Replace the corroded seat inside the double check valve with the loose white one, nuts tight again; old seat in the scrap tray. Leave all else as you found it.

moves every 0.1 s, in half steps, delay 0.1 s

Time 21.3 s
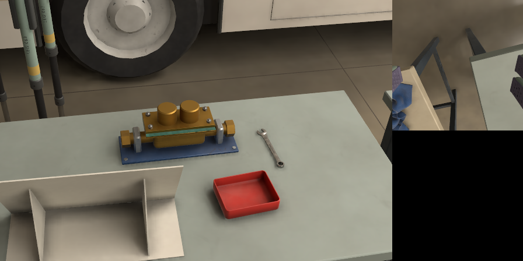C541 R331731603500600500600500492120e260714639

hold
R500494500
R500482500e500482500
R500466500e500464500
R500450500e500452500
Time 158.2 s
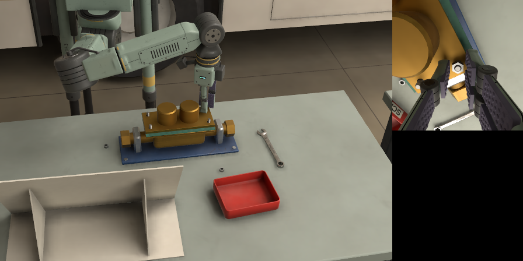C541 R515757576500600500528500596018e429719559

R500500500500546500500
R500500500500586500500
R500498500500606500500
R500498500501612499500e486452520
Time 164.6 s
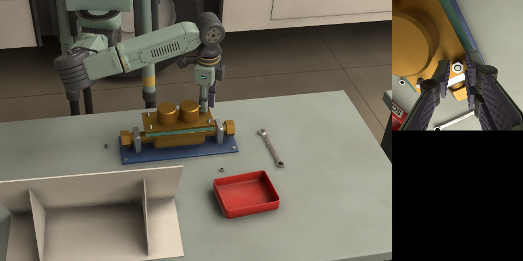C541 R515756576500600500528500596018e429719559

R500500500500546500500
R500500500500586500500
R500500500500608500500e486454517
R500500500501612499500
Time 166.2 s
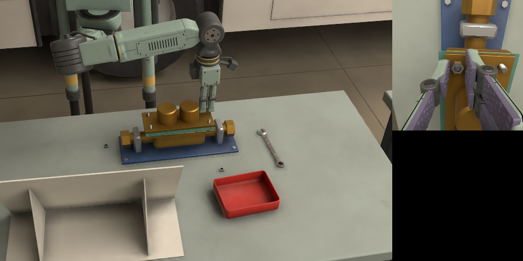C541 R515756576500600500503500400018e426710563

R500500500500612500500e499496501
R500500500500612500500e500500500
R500500500500610500500e499496501
R500500500500612500500e501506499
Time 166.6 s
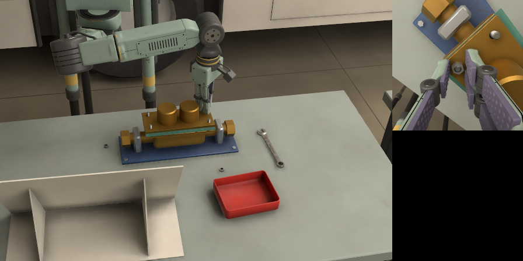C541 R515756576500600500431500428018e426710563

R500500500500612500500e499498501
R500500500500612500500e500500500
R500500500500612500500e500498500
R500500500500612500500e500506497
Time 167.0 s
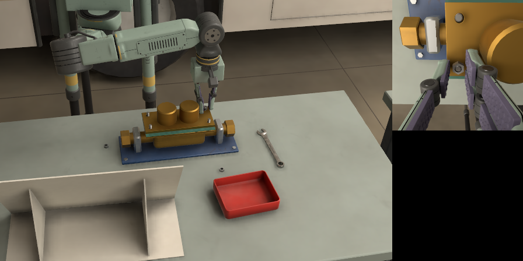C541 R515756576500600500400500501018e426710563

R500500500500612500500
R500500500500604500489e496484507
R500500500500570500500
R500500500500528500500
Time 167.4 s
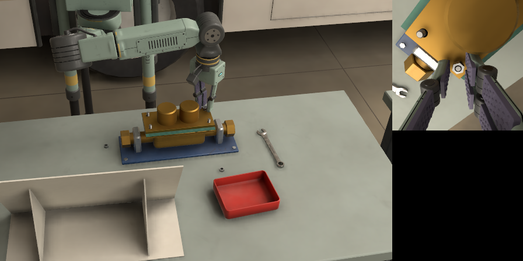C541 R515756576500600500428500569014e426708564

hold
hold
R500500500500458500495e505526489
R500500500501414499500
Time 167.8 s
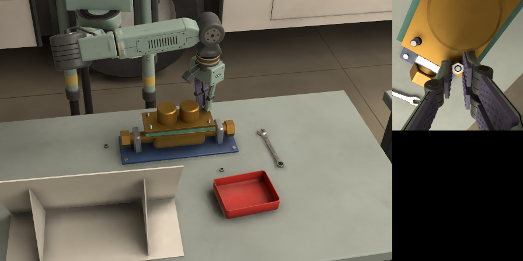C541 R515756576500600500430500572011e426709563

R500500500501394499500
R500500500500394500500
R500500500500392500500
R500500500500392500500e507518493
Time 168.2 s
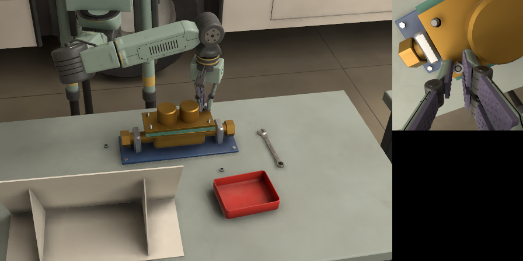C541 R515756576500600500400500505011e428717560

R500500500500394500500
R500500500500394500500e500500500
R500500500500392500500e499496501
R500500500499392499500e497492503
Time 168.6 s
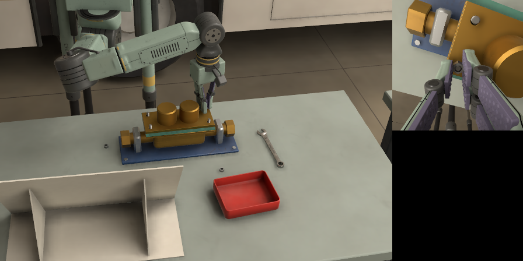C541 R515756576500600501424500435011e429718560

R500500500500394500500e499496501
R500500500500394500500e501504499
R501500499500392500500e500498500
R501500499500390500500
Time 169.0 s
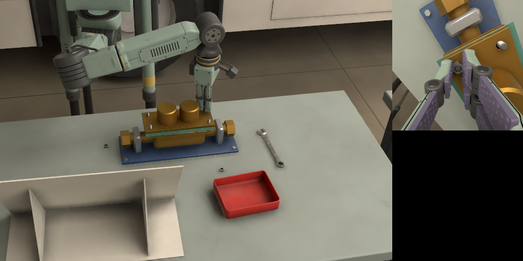C541 R514756576500600500490500401011e429718559

R501500499499394499500e499498501
R501500499499394499500e500502500
R501500499500392500500e496488504
R501500499500392500500
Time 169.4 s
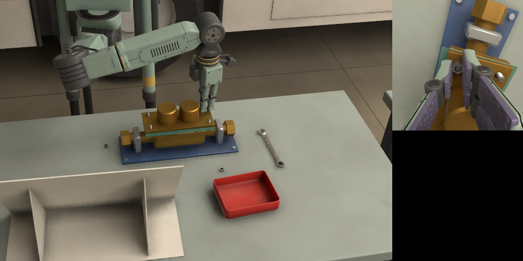C541 R514756576500600500562500421011e429718560

R501500499501394499500e499498501
R501500499501394499500e497500500
R503500500499394499500e497492503
R503500500499394499500e500498500
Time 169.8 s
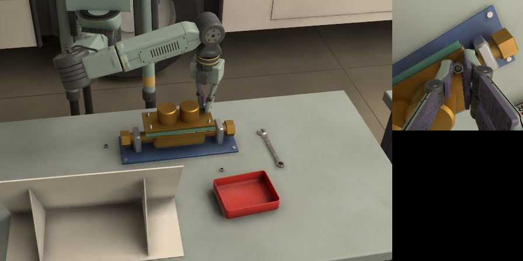C541 R514756576500600500599500486011e428718560

R503500500500394500500e501504499
R503498500500398500500e499496501
R500492500501436499500
R501486501501472499500
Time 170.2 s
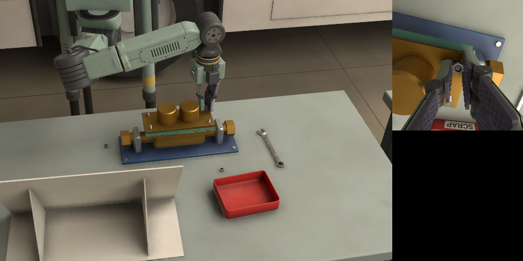C541 R514756576500600500584500554011e428717560

R501484501
R500484500
R500490500
R500496500
